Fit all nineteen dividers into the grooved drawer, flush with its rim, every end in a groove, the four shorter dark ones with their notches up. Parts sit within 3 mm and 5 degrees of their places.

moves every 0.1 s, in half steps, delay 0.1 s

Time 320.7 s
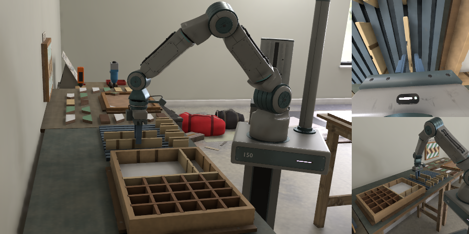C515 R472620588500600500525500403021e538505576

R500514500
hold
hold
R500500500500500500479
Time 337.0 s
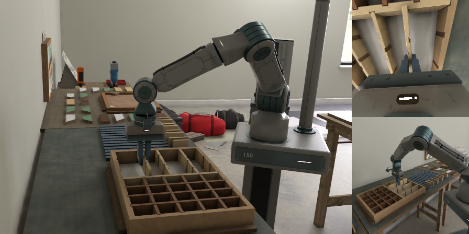C515 R482617530501600500403501475008e560519538

R500522500
R500516500
R500510500
R500506500
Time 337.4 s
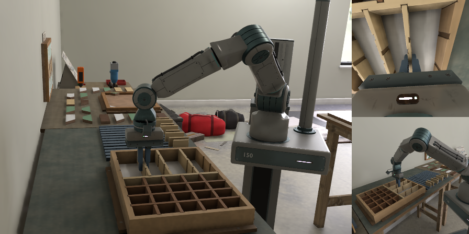C515 R482621530501600500403501475008e559521537

hold
hold
R500502500500500500513
hold
R500502500
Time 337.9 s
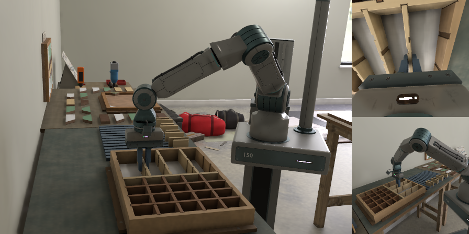C515 R482622530501600500403501475022e559522537

hold
R500490500
R500470500
R503452506500494500500
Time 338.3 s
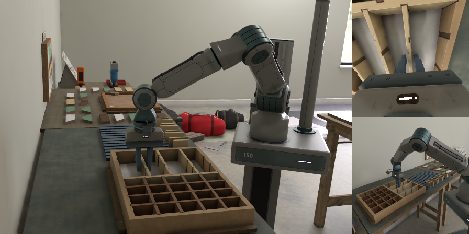C515 R482621530501600500403501475021e559521537

R508442514500484500500
R514448528500472500500
R520462541500464500500e518456529
R525476553500460500500e517456530
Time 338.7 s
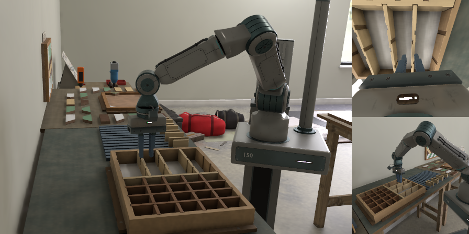C515 R484610534501600500407501462021e562514542

R527484557500458500500
R529490558500458500500
R529494558500460500500
R529496558500460500500
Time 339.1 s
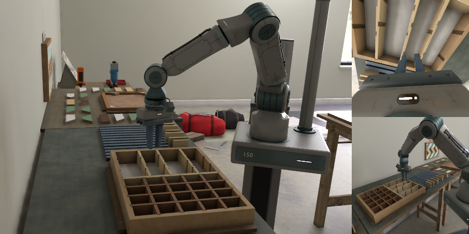C515 R489607545500600500422500437021e565505549

R529498558501460498500
R528500560503458499500
R528500560502458501500
R529498558500460500500
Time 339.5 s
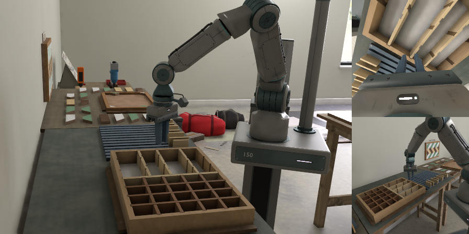C515 R495607557501600500444501417021e566498558

R529498558500460500500
R529500558500460500500
R529500558500460500500
R528502560501460498500
